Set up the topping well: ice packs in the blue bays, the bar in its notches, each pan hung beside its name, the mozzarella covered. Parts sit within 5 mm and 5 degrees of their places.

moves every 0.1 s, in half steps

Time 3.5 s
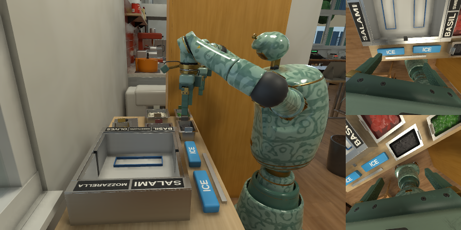C519 R538565527500600499521501598110e570518590 L513559436500600500520500598110e562529388

R502498500 L502498500
R502494500 L502494500
R502482500e509478496 L502482500e508476500
R504468499e516458494 L504466499e514456501
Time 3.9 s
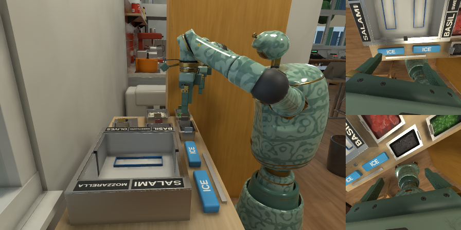C519 R538562527500600499521501598110e571516590 L513556436500600500520500598110e563527388

R506454499500500502500e518448492 L506452499500500502500e516446504
R504446499e519448490 L504448499e513444507
R500452500e517452490 L500452500e511448507
R500462500e512458493 L500460500e509456504
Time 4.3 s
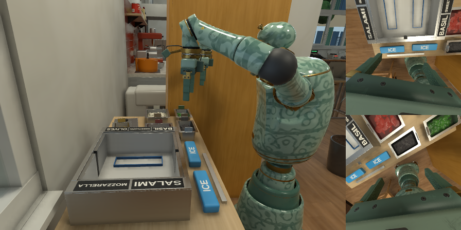C519 R539551526499600499521501598110e576505588 L514546435499600500520501598110e566515390

R502462500e512458493 L500462500e507456504
R502462500e512458493 L502460500e507456504
R502462500e510460492 L502462500e507456504
R500460500e510458492 L500462500e507456504
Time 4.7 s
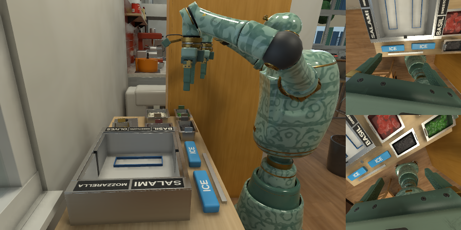C519 R539543526499600499521501598110e578496587 L514537435499600499520501598110e567505391

R498458500e511456490 L500460500e507454506
R500462500e510458492 L500462500e507456506
R500466502e508462494 L500464502e505458505
R500474502e505466495 L500472502e503462503
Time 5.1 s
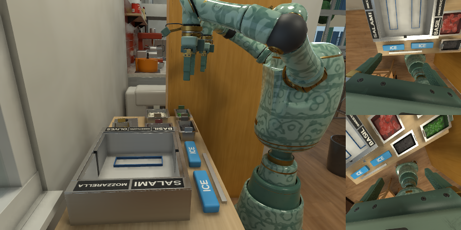C519 R538535526499600499521501598110e580486585 L513530435499600499520501598110e568495392

R500486502500500500500e503478497 L498486501e502476500
R500496500
L500500500500500498500
hold
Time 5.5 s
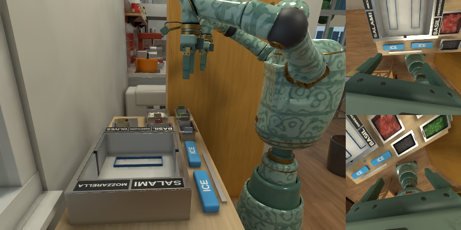C519 R538534527500600499521501598110e581484585 L513529436500600500520500598110e568492393

hold
hold
B501503501
B502510502
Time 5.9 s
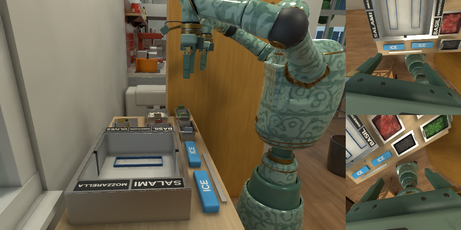C519 R538534526499600499520501598110e580484584 L513528435500600499520501598110e568492392

B505519503
B507528505
B509537508
B511545509
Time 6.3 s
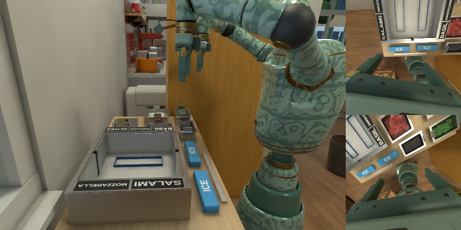C519 R531534511499600499519501598110e574484572 L508528419500600499518501598110e565492380

B513550510
B514555511
B514558511
B515560511
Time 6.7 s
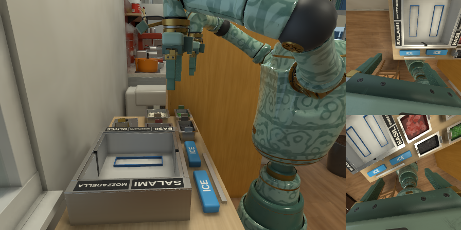C519 R521534487499600499516501599110e561484548 L501528395500600499516501599110e558492355

B515560512
B514557512
B513554511
R503498503500500500500 B512549509
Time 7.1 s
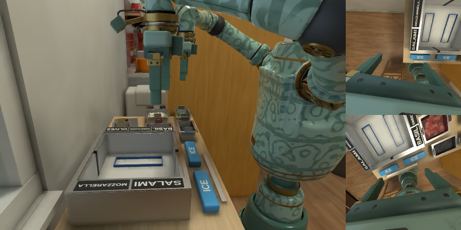C519 R510534459500600499512501599110e548484521 L493528366500600500512500599110e552492328

B510542508
B508534507
B507525505
B505516503
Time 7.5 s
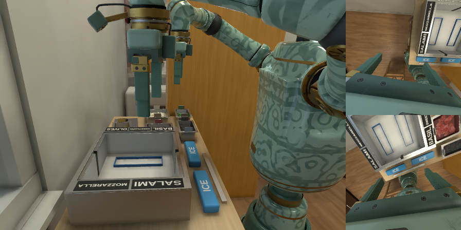C519 R505534441500600499510501599110e541484504 L489529348500600500510500600110e549492312

B502507501
hold
hold
L502498500
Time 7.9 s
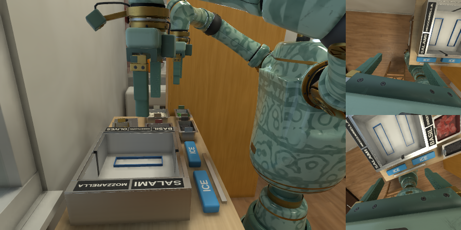C519 R504534440500600499510501599110e540484502 L489528347500600500510500600110e548492310

hold
R500500500
hold
hold
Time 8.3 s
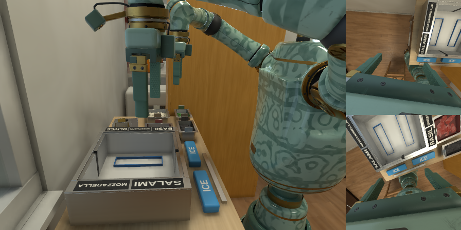C519 R504534440500600499510501599110e540484503 L489528347500600500510500600110e548492310

hold
hold
R496502524502502509500
R492504550506504518500
R489506573508504527500
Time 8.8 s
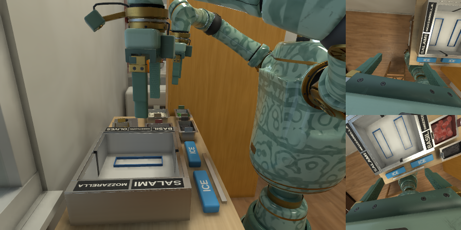C519 R503534445493600501512500599110e542483507 L489528347500600500510500600110e548492310

R487506587509506533500
R487508591509508533500
R485506591511508533500
R485506591510506535500
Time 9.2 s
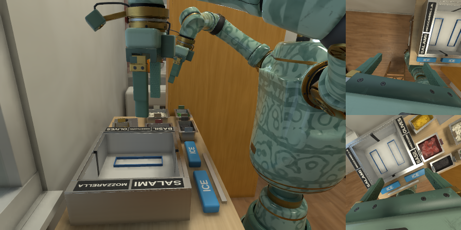C519 R500536465469595509517497598110e550483524 L489528347500600500510500600110e548492310

R487506591508506535500
R488506592509506533500
R486504593508506535500
R487504591508506535500
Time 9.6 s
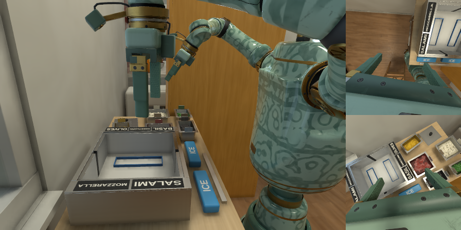C519 R496538486446582516523496597110e561486539 L489528347500600500510500600110e548492310

R487502589508506535500
R488502586507506532500
R489504580507506530500
R492502570506504528500
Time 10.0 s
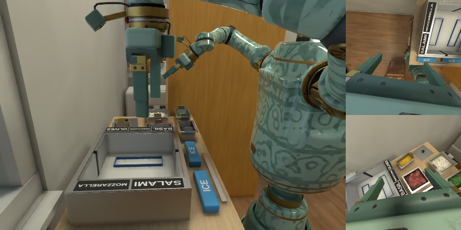C519 R494539504428565523528497596110e573495551 L489528347500600500510500600110e548492310

R494500560505502524500
R494500550504502519500
R497502538503502515500
R498500526502502511500
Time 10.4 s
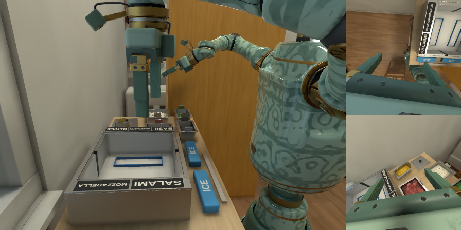C519 R492540516419553525529500596110e582503558 L489528347500600500510500600110e548492310

R498500516503502507500
R500500508501502504500
hold
hold
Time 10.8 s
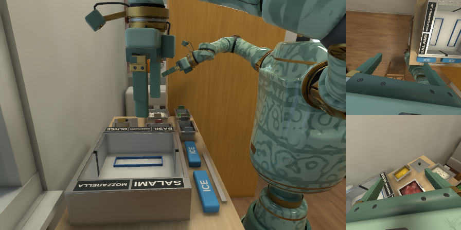C519 R492540518417550526530500595110e583505559 L489528347500600500510500600110e548492310

hold
hold
L494512523502508500500
L486526548502516500494
L479540571502522500500
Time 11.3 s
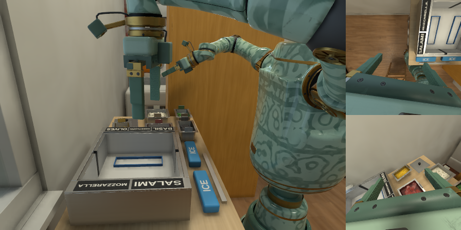C519 R492540518417550526530500595110e583505559 L487532354500600500518500598104e546493312

L474546582504528501492
L477552589506530501500
L483554588506532501495
L491556588505534503500
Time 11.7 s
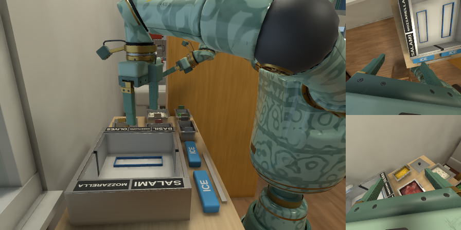C519 R492540518418550526530500595110e583505559 L482544374500600503541497591095e535497321

L498558586505534503496
L507558582507536504500
L514560577507536504496
L525558570505534503500
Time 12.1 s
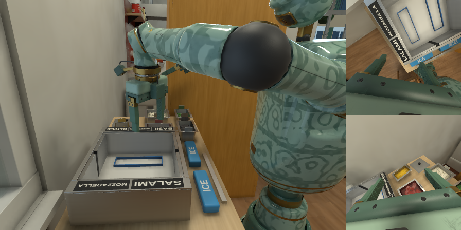C519 R492540518418550526530500595110e583505559 L484558391500600507564495577087e527505328

L534558566505536505495
L543558560507536506500
L551558553507536504496
L559558545505534503500
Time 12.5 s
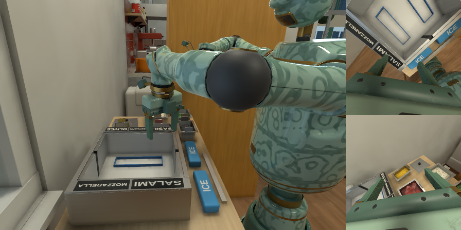C519 R492540518417550526530500595110e583505559 L492569403499599510580495559078e524513332

L568558541505534505496
L576558536505534505500
L583556530505534505496
L589554523505534503500
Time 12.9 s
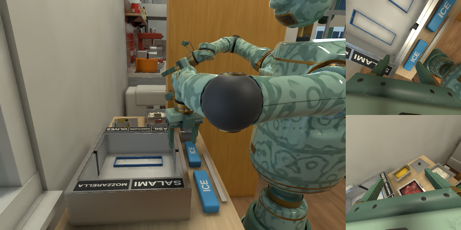C519 R492540518417550526530500595110e583505559 L508583411498599513593497536070e523522332

L588552517505530503497
L581554513505526503500
L570558508503522503500
L552560506501516502500
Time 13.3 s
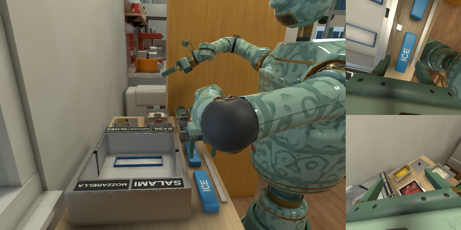C519 R492540518417550526530500595110e583505559 L526595414498599516599499516067e523532333

L536556504501510502500
L524550502502506500500
L515540499500504500500
L509528498500502500500
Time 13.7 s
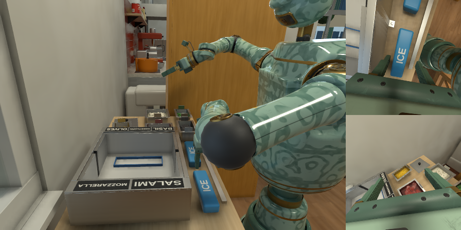C519 R492540518417550526530500595110e583505559 L531607415499599517599500510067e524540334

L504518501
L502510500
hold
hold
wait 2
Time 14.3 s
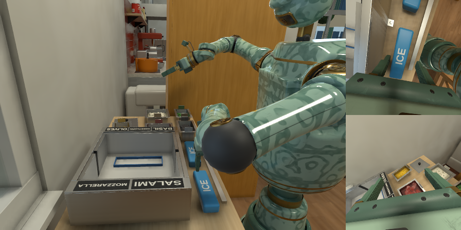C519 R492540518417550526530500595110e583505559 L532609415499598517600500510067e524542334

L499518498500502500500
L497540495
L497558493
L496564493500502502500
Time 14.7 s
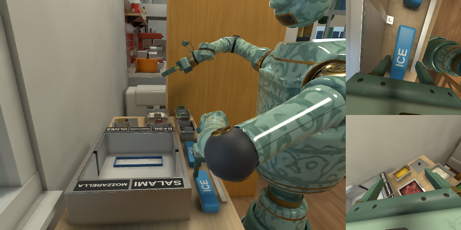C519 R492540518417550526530500595110e583505559 L531617414499599517600499509067e526547334

L497558495
L499544498
L500532500
L500524500
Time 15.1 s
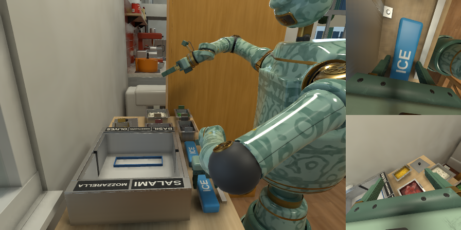C519 R492540518417550526530500595110e583505559 L531627413499599517600500508067e528554334

L500512498
hold
hold
L500500500500500500460
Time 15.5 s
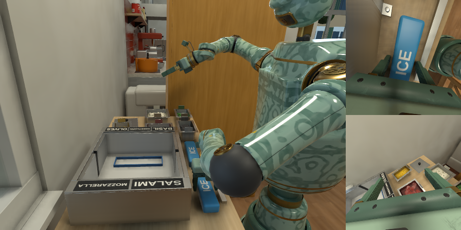C519 R492540518417550526530500595110e583505559 L531630413498599517600500508067e529555334

L500500500500500500460
L502498500500500500460
L502498500500500500490
L500498500500500500490
L500498500500500500490
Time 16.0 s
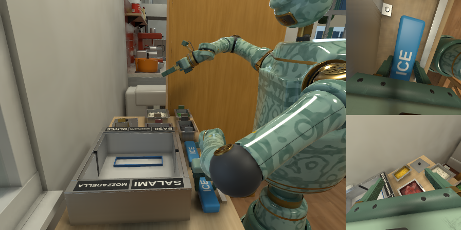C519 R492540518417550526530500595110e583505559 L531630413499599517600500508055e529555334

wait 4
L502496500
hold
hold
hold
L500468500
L500436500
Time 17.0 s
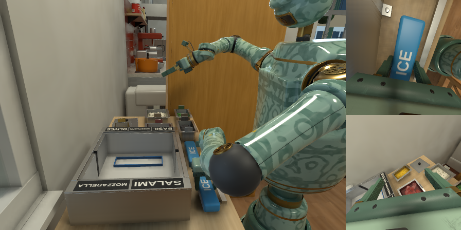C519 R492540518417550526530500595110e583505559 L531629413499599517600500508055e528553334

L500410500
L500392498
L500384498
L496390499500498500500
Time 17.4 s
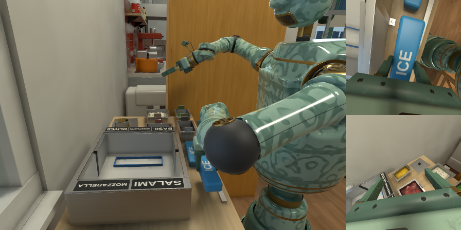C519 R492540518417550526530500595110e583505559 L531608413498599517600500508055e524539332

L481410502498488500500
L465434502499476498500
L454460501499468498500
L449482500496464499500
